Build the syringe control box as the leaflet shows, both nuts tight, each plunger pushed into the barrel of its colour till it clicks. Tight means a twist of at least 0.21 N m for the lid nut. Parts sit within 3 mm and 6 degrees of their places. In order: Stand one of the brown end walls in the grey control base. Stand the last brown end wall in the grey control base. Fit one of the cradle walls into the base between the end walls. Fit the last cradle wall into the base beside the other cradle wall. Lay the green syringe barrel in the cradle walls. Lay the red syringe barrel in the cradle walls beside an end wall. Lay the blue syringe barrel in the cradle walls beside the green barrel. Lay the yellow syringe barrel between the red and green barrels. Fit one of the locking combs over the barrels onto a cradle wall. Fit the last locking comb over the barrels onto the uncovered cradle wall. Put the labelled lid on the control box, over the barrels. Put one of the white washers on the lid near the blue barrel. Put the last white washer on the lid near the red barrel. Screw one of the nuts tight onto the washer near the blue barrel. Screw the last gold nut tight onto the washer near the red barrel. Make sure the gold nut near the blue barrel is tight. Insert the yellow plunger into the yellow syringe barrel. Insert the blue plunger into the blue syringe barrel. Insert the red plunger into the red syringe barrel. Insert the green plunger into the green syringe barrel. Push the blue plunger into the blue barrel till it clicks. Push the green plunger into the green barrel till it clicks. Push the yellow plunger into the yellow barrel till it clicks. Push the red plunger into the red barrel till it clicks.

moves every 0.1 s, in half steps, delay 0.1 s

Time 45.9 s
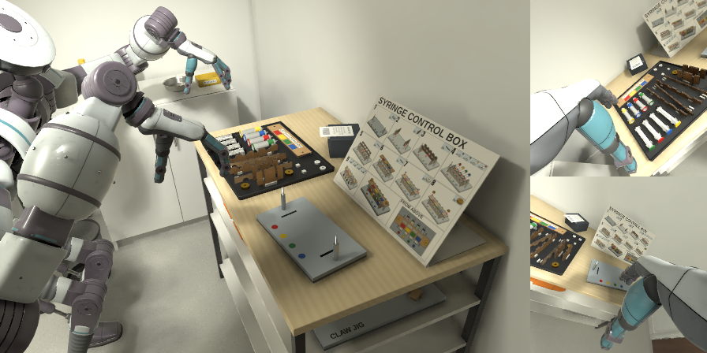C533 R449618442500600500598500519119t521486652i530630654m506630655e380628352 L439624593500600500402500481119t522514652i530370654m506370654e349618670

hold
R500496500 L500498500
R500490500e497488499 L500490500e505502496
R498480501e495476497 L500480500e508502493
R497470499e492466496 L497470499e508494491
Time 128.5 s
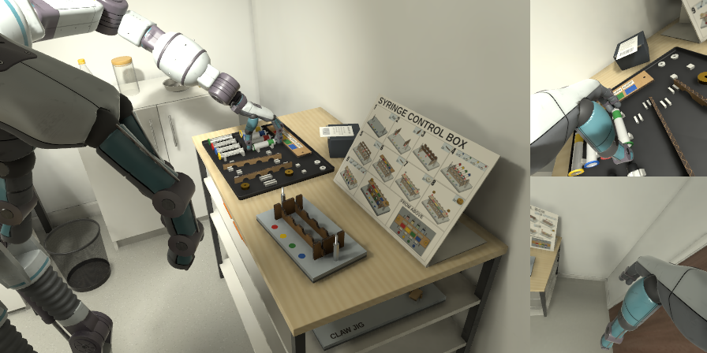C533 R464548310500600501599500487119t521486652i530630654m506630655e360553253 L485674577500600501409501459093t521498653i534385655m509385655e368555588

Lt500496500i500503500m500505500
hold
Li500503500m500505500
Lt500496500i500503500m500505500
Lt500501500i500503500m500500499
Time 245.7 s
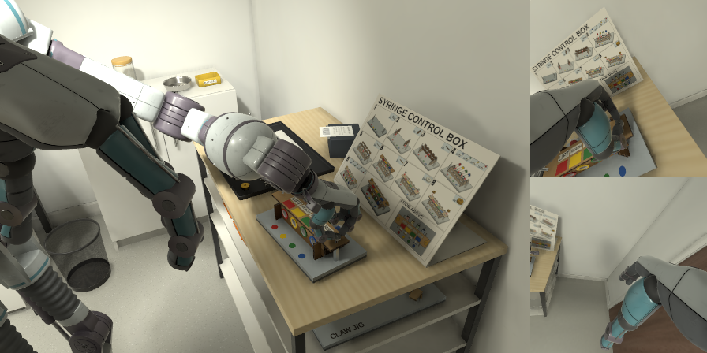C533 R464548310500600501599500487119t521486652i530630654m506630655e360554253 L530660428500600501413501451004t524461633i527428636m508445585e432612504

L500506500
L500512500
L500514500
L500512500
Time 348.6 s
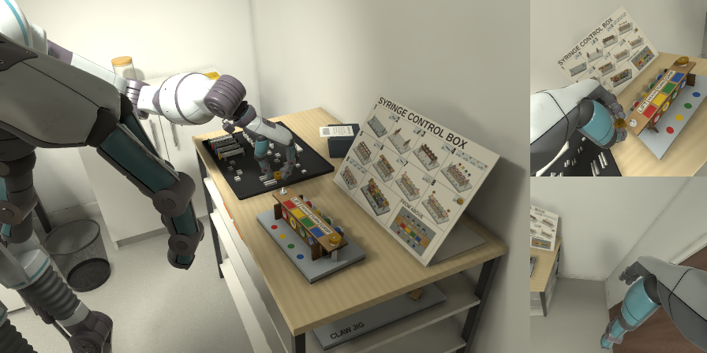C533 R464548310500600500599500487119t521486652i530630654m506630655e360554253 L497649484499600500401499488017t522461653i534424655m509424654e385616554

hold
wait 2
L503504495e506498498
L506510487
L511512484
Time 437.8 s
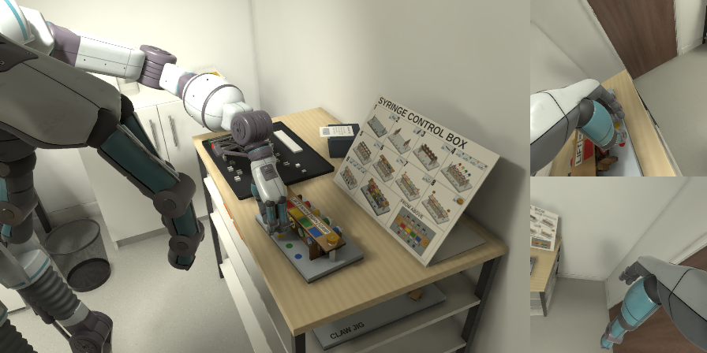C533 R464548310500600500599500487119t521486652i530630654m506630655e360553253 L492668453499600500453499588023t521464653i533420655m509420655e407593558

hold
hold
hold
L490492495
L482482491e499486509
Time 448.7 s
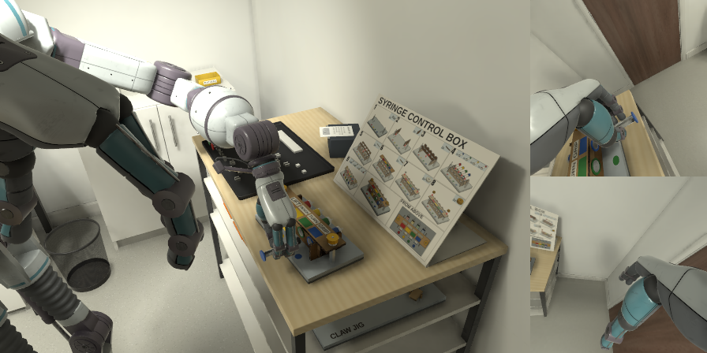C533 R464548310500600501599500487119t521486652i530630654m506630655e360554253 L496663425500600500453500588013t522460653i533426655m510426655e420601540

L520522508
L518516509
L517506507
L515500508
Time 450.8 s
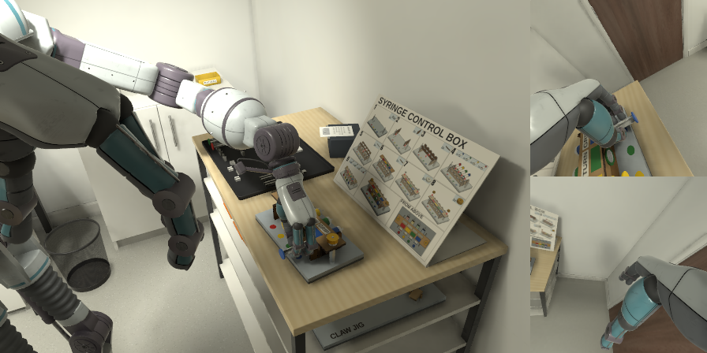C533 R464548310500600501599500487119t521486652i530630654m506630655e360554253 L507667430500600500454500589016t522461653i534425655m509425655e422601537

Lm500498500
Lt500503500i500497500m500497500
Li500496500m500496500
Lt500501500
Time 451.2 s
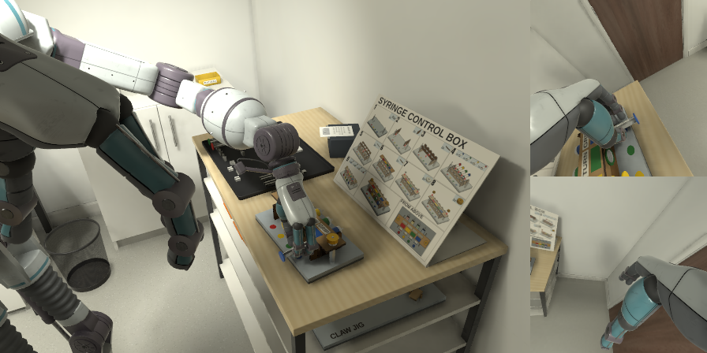C533 R464548310500600501599500487119t521486652i530630654m506630655e360554253 L507667430500600500454500589019t522463653i534423655m510423655e422601537

hold
hold
hold
L500486500i500501500
L497472499
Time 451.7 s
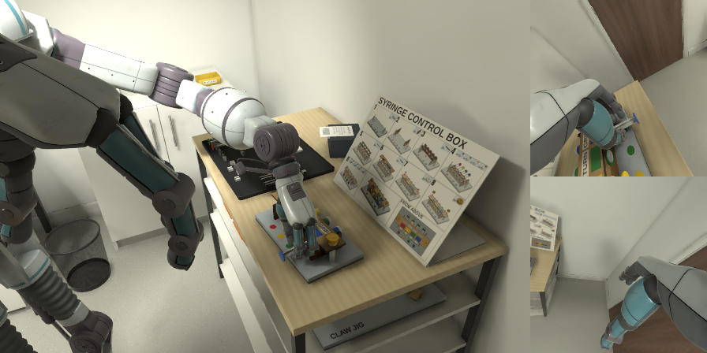C533 R464548310500600501599500487119t521486652i530630654m506630655e360554253 L507667430500600500454500589023t522464653i534420655m510420655e422601537

L480466496
L460474492
L437484487
L428496486
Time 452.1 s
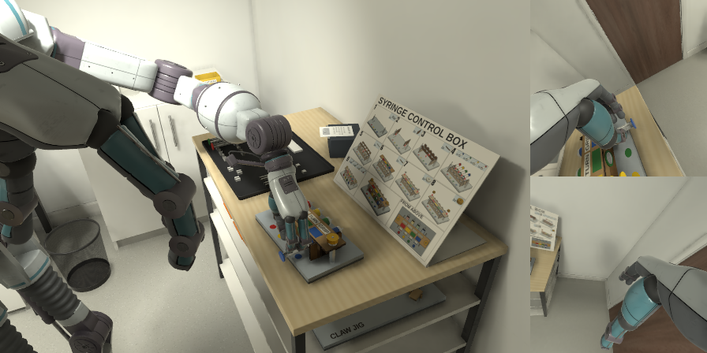C533 R464549310500600501599500487119t521486652i530630654m506630655e360554253 L501661429500600500454500589023t522464653i534421655m510420655e421599540

L432512486e479504520
L448526490
L473538494
L493544498
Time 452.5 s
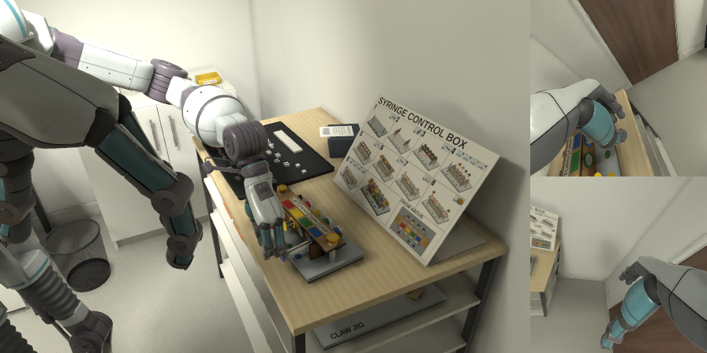C533 R464548310500600501599500487119t521486652i530630654m506630655e360554253 L489664426500600500454500589023t522464653i534421655m510420655e416601544

L507538502
L510528505501498502500
L513510506
L513496506500500500500
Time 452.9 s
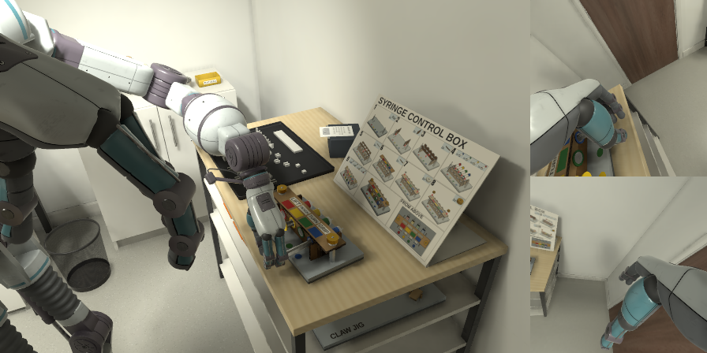C533 R464548310500600500599500487119t521486652i530630654m506630655e360554253 L490671427499600500453499588023t522464653i534421655m510420655e415603543

L513488506
L513488508
L516490511
L524490515
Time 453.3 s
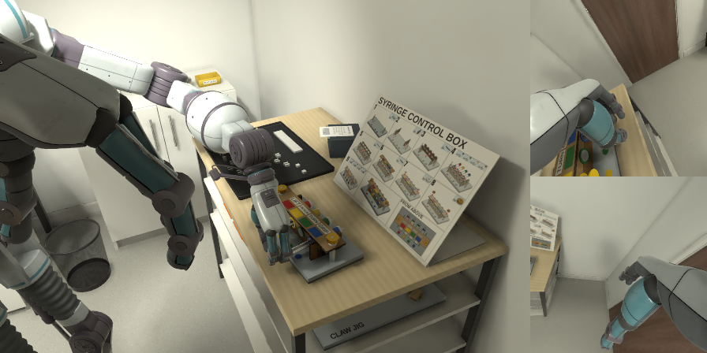C533 R464548310500600501599500487119t521486652i530630654m506630655e360554253 L492669428499600500454500589023t522464653i534421655m510420655e416602543

L533492523
L538494527
L536496526
L530498520
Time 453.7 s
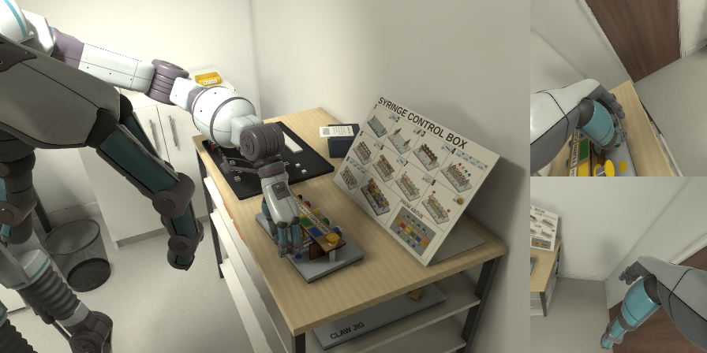C533 R464548310500600500599500487119t521486652i530630654m506630655e360554253 L499668433499600500454500589023t522464653i534421655m510420655e417601543

L516500511
L506500504
hold
hold
hold
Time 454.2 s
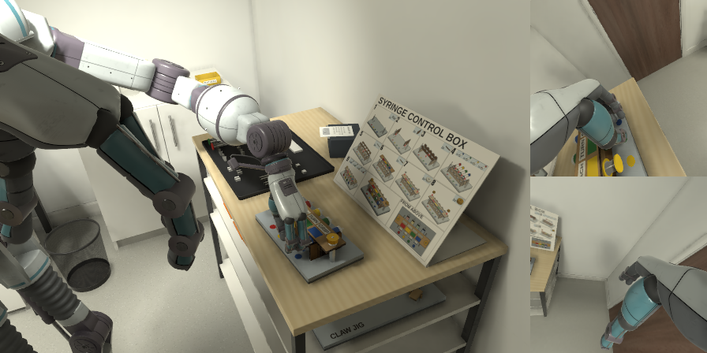C533 R464548310500600501599500487119t521486652i530630654m506630655e360554253 L502668435499600500454500589023t522464653i534421655m510420655e418600543

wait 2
L490492495
L482480491
L484454490
L489430499e506468517
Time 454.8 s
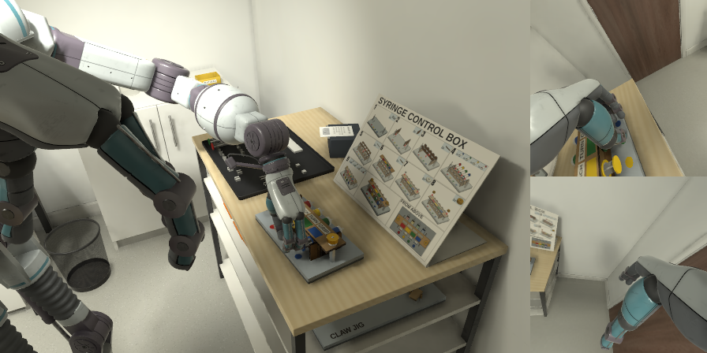C533 R464548310500600501599500487119t521486652i530630654m506630655e360554253 L501666434499600500454500589023t522464653i534421655m510420655e418599544

L483422526
L475434559
L466466589
L462488603
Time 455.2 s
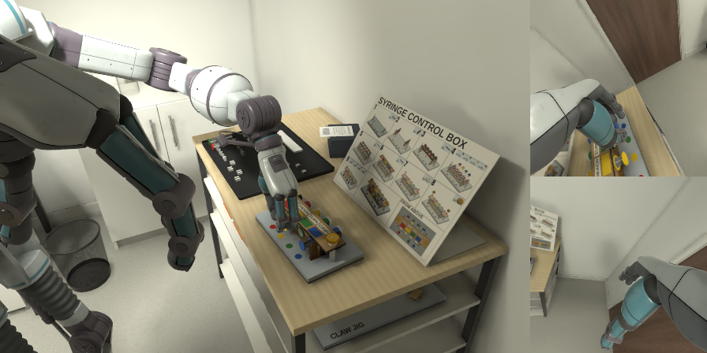C533 R464549310500600501599500487119t521486652i530630654m506630655e359553253 L497651439500600500454500589023t522464653i534421655m510420655e416592551

L460502610500502500500
L463502611
L462502609501502502500
L462504607
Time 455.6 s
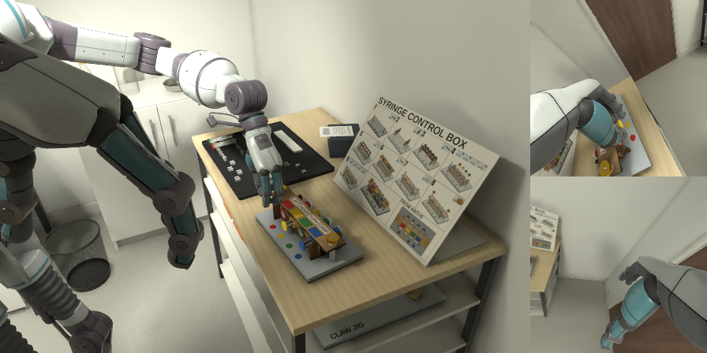C533 R464548310500600501599500487119t521486652i530630654m506630655e359553253 L489650462501600500454500589023t522464653i534421655m510420655e401583567

L462504607501502502500
L463504611e435432553
L463502611498502501500
L462504609
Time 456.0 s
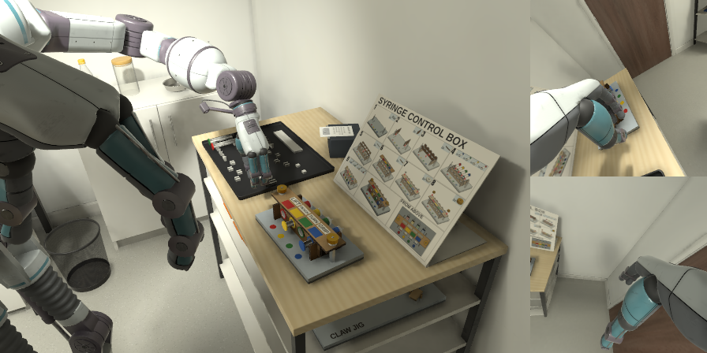C533 R464548310500600501599500487119t521486652i530630654m506630655e359553253 L481650485500600500455500589023t522464653i534421655m510420655e387571579

L462504607501502502500
L462504609
L462502609
L462502609500502500500
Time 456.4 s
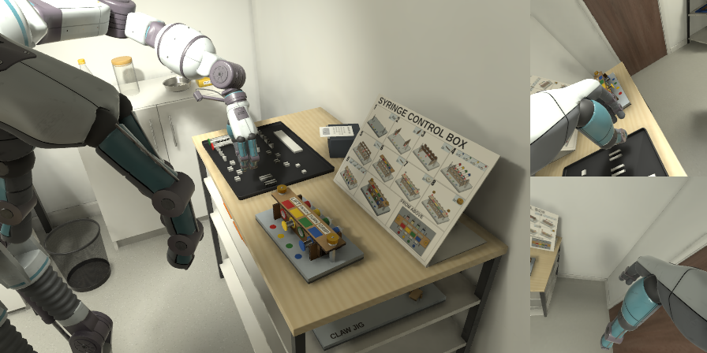C533 R464548310500600501599500487119t521486652i530630654m506630655e360554253 L473651508500600500456500590023t522464653i534421655m510420655e375556587

L462504609
L462504609
L462504607
L462502609501502502500
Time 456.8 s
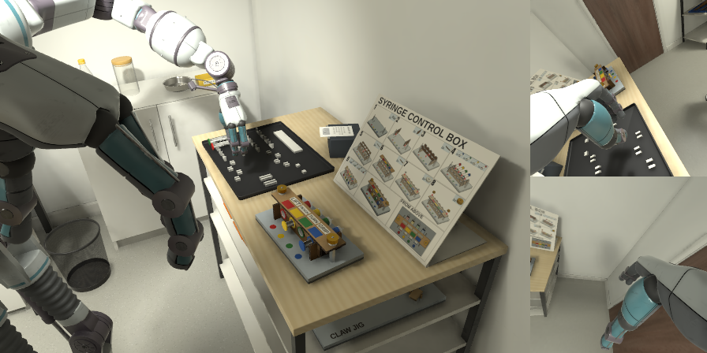C533 R464548310500600501599500487119t521486652i530630654m506630655e360554253 L465651531501600500457501590023t522464653i534421655m510420655e365542590

L462504609
L462504607500502500500
L462504607
L462502609
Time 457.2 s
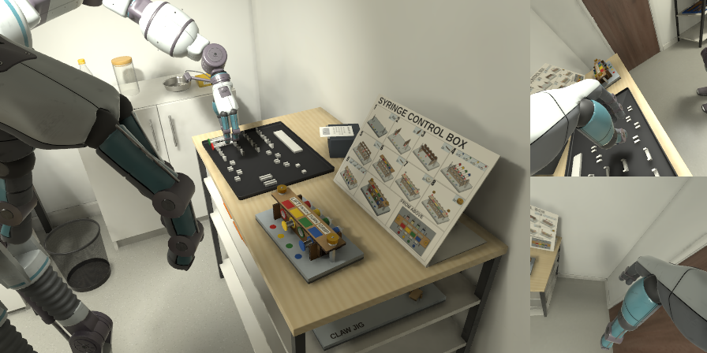C533 R464548310500600501599500487119t521486652i530630654m506630655e360554253 L457652554501600500458501591023t522464653i534421655m510420655e360532591

L464504607503502501500
L465510600
L474524574
L484538547
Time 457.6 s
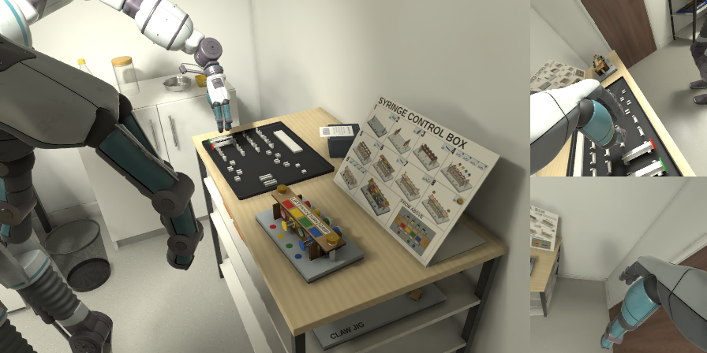C533 R464548310500600501599500487119t521486652i530630654m506630655e360554253 L449652576501600500459500591023t522464653i534421655m510420655e357528591

L494536521
L498528507
L500514500
L499508498
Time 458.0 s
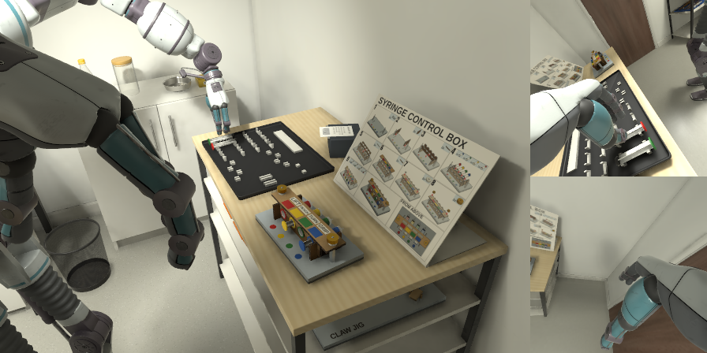C533 R464548310500600501599500487119t521486652i530630654m506630655e360554253 L447659583501600500459500591023t522464653i534421655m510420655e358531591

hold
hold
hold
L500512500
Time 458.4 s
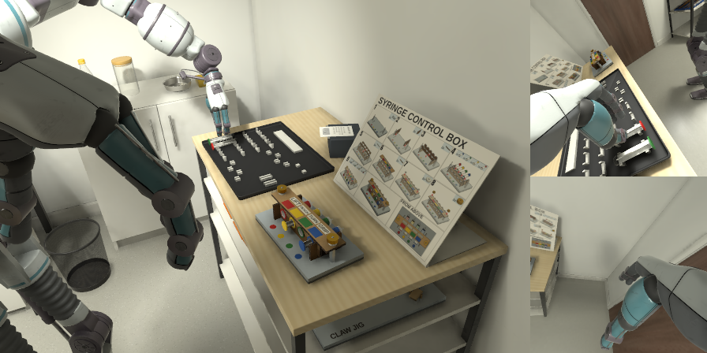C533 R464548310500600501599500487119t521486652i530630654m506630655e360554253 L447660582501600501459500591023t522464653i534421655m510420655e358532591

L500524500500502500500
L499538498
L500546500
L500546500
